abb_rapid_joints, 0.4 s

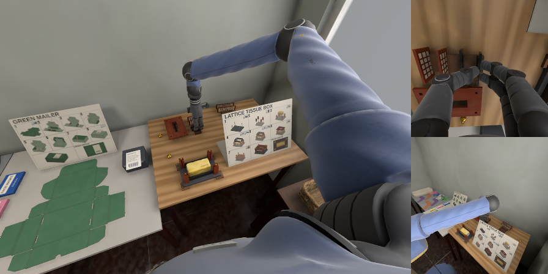R joints 97 31 -118 88 -68 10 -33, 823 -215 890, -7 0 -100, -100 1 7, 0, tips 0 -12 176, 15 10 178, -15 9 178. Torso joints 773. Base. Head -19 48. Camera 133 -32 1587, 63 -22 -75, -33 -94 0
MoveAbsJ [97.0,31.0,-118.2,87.8,-67.8,10.0,-32.8], vmax, fine, tool0;
g_MoveTo 0.0;
Set_thumb [0.0,-11.9,175.5];
Set_index [15.2,10.1,177.6];
Set_middle [-15.2,9.3,177.8];
Set_torso [773.2];
Set_base [0.0,0.0,0.0];
Set_head [-19.3,47.9];

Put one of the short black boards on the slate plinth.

MoveAbsJ [98.4,34.0,-114.1,98.7,-70.2,7.6,-6.8], vmax, fine, tool0;
g_MoveTo 0.4;
Set_thumb [0.0,5.2,167.0];
Set_index [15.2,-3.1,171.2];
Set_middle [-15.2,-5.1,171.0];
Set_torso [771.5];
